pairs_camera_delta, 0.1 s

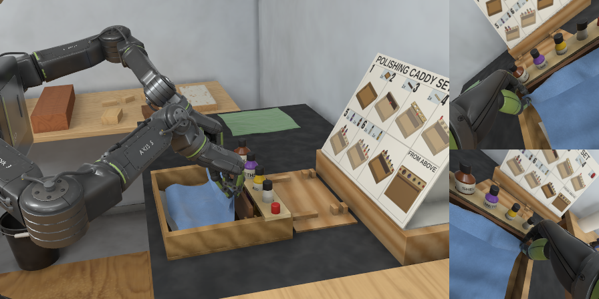R 7 99 1032, 8 89 44, 98 -16 14, 0, tips 16 51 121, 15 65 124, 7 45 63, -10 43 56, -22 42 51. L -36 23 1229, 11 93 34, -97 17 -16, 0, tips 18 -40 123, 21 -54 125, 7 -45 63, -11 -43 56, -22 -42 51. Base. Camera 591, -5 -92 -39

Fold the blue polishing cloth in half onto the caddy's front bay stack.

R: position x=-2 y=+1 z=+0 rotation rx=-0.2 ry=-0.3 rz=+0.7 thumb thumb_x=+1 thumb_y=+10 thumb_z=-5 index index_x=+2 index_y=-15 index_z=-5 middle middle_x=+0 middle_y=+0 middle_z=+0 ring ring_x=+0 ring_y=+0 ring_z=+0 little little_x=+0 little_y=+0 little_z=+0 | L: position x=-2 y=+1 z=+0 grip=+1 thumb thumb_x=+0 thumb_y=-14 thumb_z=-6 index index_x=-2 index_y=+15 index_z=-7 middle middle_x=+0 middle_y=+0 middle_z=+0 ring ring_x=+0 ring_y=+0 ring_z=+0 little little_x=+1 little_y=+0 little_z=+0 | base forward=+0 left=+0 turn_left=+0.0
